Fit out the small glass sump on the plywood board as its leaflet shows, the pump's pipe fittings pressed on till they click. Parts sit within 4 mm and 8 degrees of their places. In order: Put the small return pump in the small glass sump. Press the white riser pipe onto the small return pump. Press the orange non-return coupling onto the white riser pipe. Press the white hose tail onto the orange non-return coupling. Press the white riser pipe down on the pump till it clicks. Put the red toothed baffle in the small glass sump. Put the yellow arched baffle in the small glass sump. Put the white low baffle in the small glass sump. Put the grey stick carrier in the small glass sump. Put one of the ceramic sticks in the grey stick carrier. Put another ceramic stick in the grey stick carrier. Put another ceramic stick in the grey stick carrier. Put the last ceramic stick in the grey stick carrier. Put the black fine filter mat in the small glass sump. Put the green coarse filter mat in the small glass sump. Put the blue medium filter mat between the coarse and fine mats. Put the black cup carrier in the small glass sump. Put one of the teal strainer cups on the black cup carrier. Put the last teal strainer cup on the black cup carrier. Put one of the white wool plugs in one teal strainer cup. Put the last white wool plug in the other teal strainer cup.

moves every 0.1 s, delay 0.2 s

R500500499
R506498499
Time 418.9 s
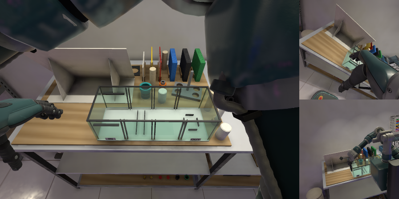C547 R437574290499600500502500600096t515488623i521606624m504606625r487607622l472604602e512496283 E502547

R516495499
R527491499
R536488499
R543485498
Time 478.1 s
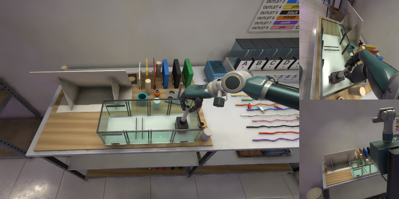C552 R542632341489599491418496557011t516532624i524556625m506559625r490543556l478542551e617562273 E500552

R499504499
R499505498
R498505499500500499500
R498505499
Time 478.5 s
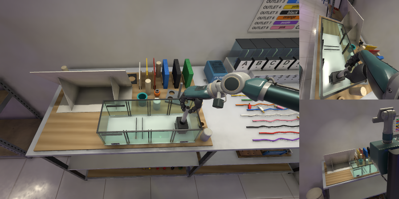C552 R543634341489599490418497557011t515532624i524556625m506559625r490543556l478542551e617562273 E500552

R499505499e499500502
R499505499e499499502
R499503499
R499503499
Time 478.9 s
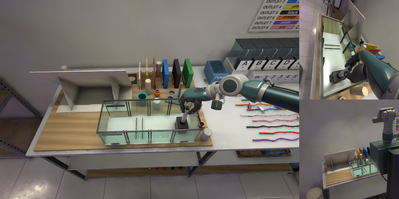C552 R543636341490599490418497557011t515532624i524556625m506559625r490543556l478542551e616562274 E500552

R499504498
R499506498t499518494m500488494
R499508498t499520493i499493497m500487493
R499509498t499522492i498492497m500486493
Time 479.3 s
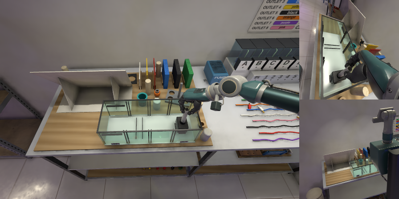C552 R542637342490599491418497557011t516532624i524556625m506559625r490543556l478542551e616563275 E500552

R500510498
R500510498
Ri499494498m498487494
hold
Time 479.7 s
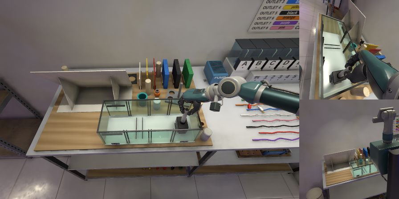C552 R542638342490599491418497557011t515531624i523555625m507558624r490543556l478542551e616563276 E500552

hold
R500505498
R500502498
R500500498
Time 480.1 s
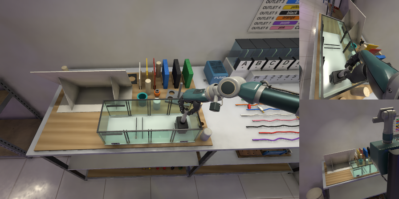C552 R542638342490599491418497557010t515532624i524555625m505558624r490543556l478542551e616563276 E500552

R500499498
R500499498
hold
hold
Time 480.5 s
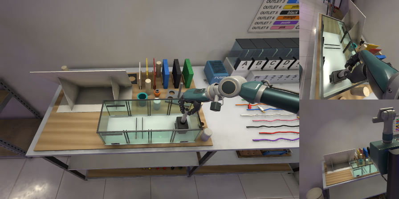C552 R543637341490599490418497557010t515532624i524555625m505558624r490543556l478542551e616563274 E500552

hold
Rt499512497i499497499m500493498
Rt501500500i500499500m500499500
Rt500499500i500501500m500501500
Rt500499500i500502500
Rt500498500i500502500m500502500
Rt500498500i500503500m500502500
Rt500492500i501513500m500509500r500498504l500498503
Rt500494500i501515500m501511500r500499504l500499503
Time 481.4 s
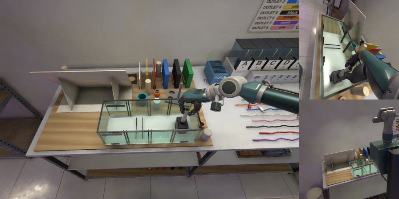C552 R543637341490599490418497557017t515528624i524558625m505562625r490543556l478542551e616563274 E500552

Rt500497500i499509500m501507500r500498507l501498505
Ri499502500m501502500l501499503
Rm500499500r500500503
Rr500500502l500500502
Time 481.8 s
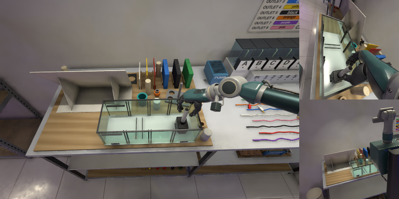C552 R543637341490599490418497557033t515523624i524571625m506571625r490541563l479540556e616563274 E500552

Rr500500502
Rl500500502
Rr500500502l500500502
R499494499
R499484499
R497474501500503500500l501499501
R495469505500508500500
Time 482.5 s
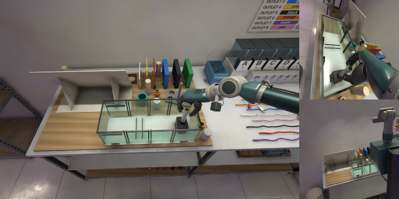C552 R543636341490599490418497557032t515523624i524571625m506570625r490541566l478540559e617562274 E500552

R491473513500513500500t500494500i500506500m500506500
R486484522499517500500t500491500i500509500m500509500e493490514
R483495527499519500500e488493521
R483502527500519499500e486495523
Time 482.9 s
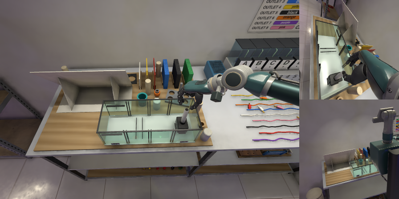C552 R540625346488599492426497567039t515521624i524574625m506574625r490541566l479539560e616558276 E500552

R485506525500519499500
R486507523500519500500
R486507522500520500500
R486508521500520500500
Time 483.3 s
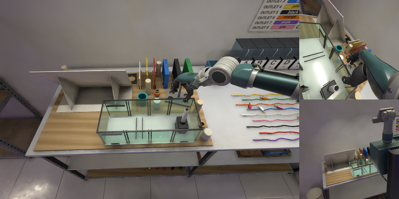C552 R534625357487599494448498585050t515515624i524579625m506579625r490541567l479539560e610556285 E500552

R487507521500519500500
R487508521500519499500
R487507521500520499500
R486507520500520500500
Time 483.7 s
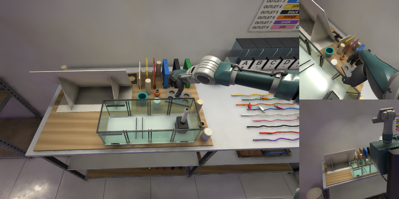C552 R529628367486599497473499596050t515515624i524579625m506579625r490541567l479539560e602559293 E500552

R487507520501519500500
R487508520501519500500
R487509521500519499500e470509520
R486510521500519499500e467509520
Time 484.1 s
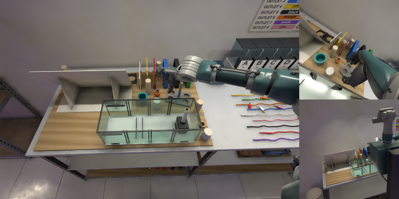C552 R524631375485599501498499600050t515515624i524579625m506579625r490541567l479539560e595563299 E500552

R486511521500519500500e467509518
R487514520500519500500e466511516
R488517519500519500500
R488521518500520500500
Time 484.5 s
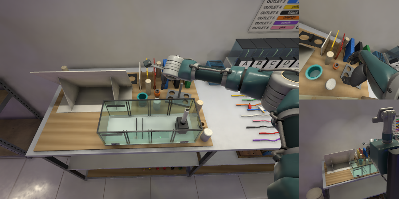C552 R519637385486599505529500596050t515515624i524579625m506579625r490541567l479539560e579568309 E500552

R490524516500519499500
R492526512500516499500
R494525507501513500500
R496523503501510500500
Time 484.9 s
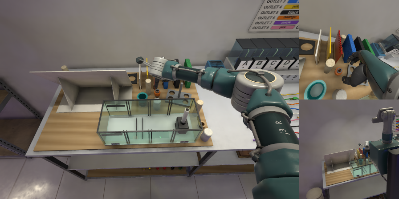C552 R515645392488599507552500586050t515515624i524579625m506579625r490541567l479539560e567574312 E500552

R498519501501507500500
R499514499
R499507499
R499503499
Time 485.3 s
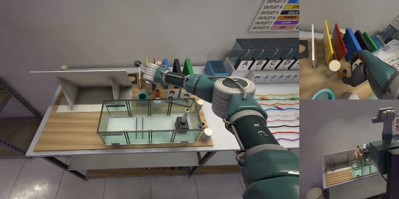C552 R514656395489599509565500576050t515515624i524579625m506579625r490541567l479539560e556581312 E500552

hold
R499500499
hold
hold
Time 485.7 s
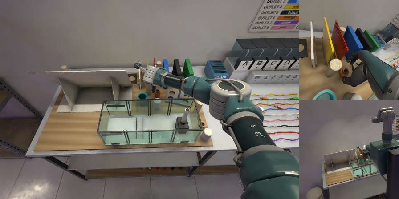C552 R513658395489599510565500576050t515515624i524579625m506579625r490541567l479539560e556582312 E500552

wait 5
R500503499500500499500e495499501
R501508499
R500514499
R500518498
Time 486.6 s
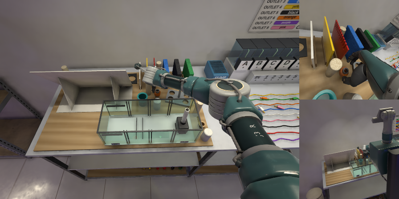C552 R514659395490599510565499576050t515515624i524579625m506579625r490541567l479539560e555582313 E500552

R500515499
R500511499
R499507499
R499505498
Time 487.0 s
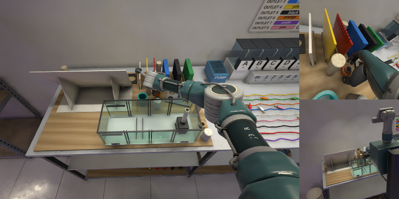C552 R514666395490599509564499576050t515515624i524579625m506579625r490541567l479539560e552585311 E500552

hold
hold
Rt500504500i500497500m500498500
Rt500506500i500495500m500495500
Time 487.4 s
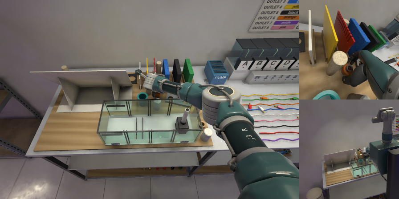C552 R514667395490599509565499576050t515515624i524579625m506579625r490541567l479539560e552586311 E500552

Ri500495500
Rt500504500i500495500m500496500
Rt500504500i500495500m500496500
Ri500495500m500496500
Rt500504500i500495500m500496500
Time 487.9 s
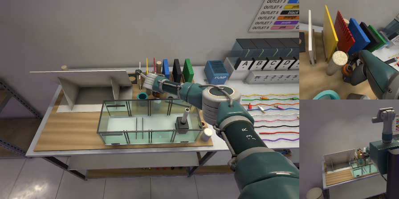C552 R514667395490599509565499576038t515521624i524573625m506574625r490541567l479539560e552586311 E500552

Rt500501500i500498500m500496500
Rt500499500i500501500m500495500
Rt500507498i499496499m500498499r500500499l500500499
Rt501516496i499493498m500496498r500500497l500500497
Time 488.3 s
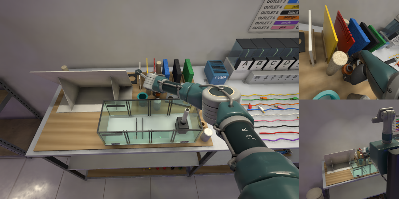C552 R514667395490599509565499576033t515522625i524569626m506570625r490541567l479539560e552586311 E500552

Rt501513498i499494499m500497499l501500497
Rt501512498i499494499m500495499r500500497
Rt501513497i499493498m500494498r500500497l501501497
Rt501514497i499491498m500492498r500500497
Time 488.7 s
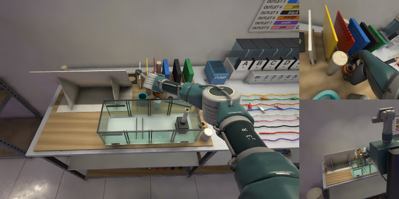C552 R514667395490599509565499576030t515524624i524569625m506570625r490540564l479539557e552586311 E500552

Rt501515496r500500497l500500498
Rr500500497l500500498
R499498499t502518496i499491498m500492497l500500498
R499493499t502519495i499490498m500491497r500501497l500501498
